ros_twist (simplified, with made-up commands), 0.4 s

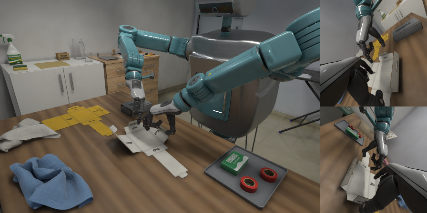R 509 -67 73, 13 3 -99, 40 91 8, 55, tips 15 -1 124, 15 95 125, 6 44 74. L 496 47 55, 10 -10 -99, -64 76 -14, 36, tips 16 -13 112, 15 -83 116, 6 -44 73. Base. Camera 851 504 408, -57 -72 -40, -79 61 3

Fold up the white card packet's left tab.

right_twist: {linear: {x: -0.045, y: 0.087, z: -0.002}, angular: {x: -0.15, y: -0.25, z: 0.48}}
right_gripper: {position: 0.053}
right_thumb: {thumb_x: 0.001, thumb_y: 0.002, thumb_z: -0.002}
right_index: {index_x: 0.001, index_y: -0.006, index_z: 0.000}
right_middle: {middle_x: 0.000, middle_y: 0.000, middle_z: 0.002}
left_twist: {linear: {x: 0.018, y: 0.045, z: -0.014}, angular: {x: -0.19, y: 0.22, z: 0.63}}
left_gripper: {position: 0.036}
left_thumb: {thumb_x: 0.000, thumb_y: 0.000, thumb_z: 0.000}
left_index: {index_x: 0.000, index_y: 0.000, index_z: 0.000}
left_middle: {middle_x: 0.000, middle_y: 0.000, middle_z: 0.000}
cmd_vel: {linear: {x: 0.000, y: 0.000}, angular: {z: 0.000}}
